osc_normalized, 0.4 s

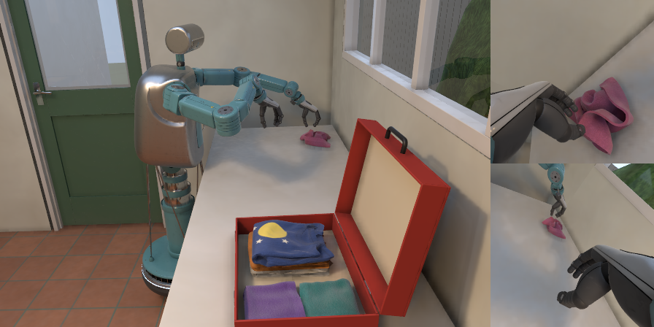R 472 -151 222, 0 0 -100, 89 45 0, 41, tips 15 19 124, 21 75 125, 4 75 125. L 731 224 91, 0 0 -100, -100 3 0, 28, tips 15 -26 124, 21 -69 125, 4 -70 125. Base. Camera 293 -1876 749, 3 92 -38, 100 -5 -5

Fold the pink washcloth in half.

[0.000, 0.000, 0.000, 0.000, 0.000, 0.000, 0.13, 0.000, 0.000, 0.000, 0.000, 0.000, 0.000, 0.000, 0.000, 0.000, 0.017, -0.012, -0.147, 0.000, 0.000, 0.000, 0.39, 0.000, 0.000, 0.000, 0.000, 0.000, 0.000, 0.000, 0.001, 0.006, 0.000, 0.000, 0.000]
